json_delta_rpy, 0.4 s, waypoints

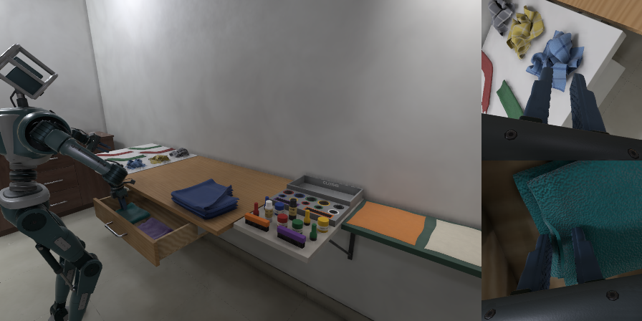R 350 -121 730, 11 -1 -99, 0 -100 1, 22. L 456 270 992, 79 -19 -58, -61 -29 -74, 20. Base. Camera -189 -1526 1403, 71 64 -29, 66 -75 -1

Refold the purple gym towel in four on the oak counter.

{"right": {"position": {"x": 0.9, "y": 2.8, "z": 46.7}, "rotation": {"roll": 8.5, "pitch": -0.5, "yaw": 0.4}, "grip": 0.27}, "left": {"position": {"x": -0.1, "y": -0.3, "z": 0.3}}}
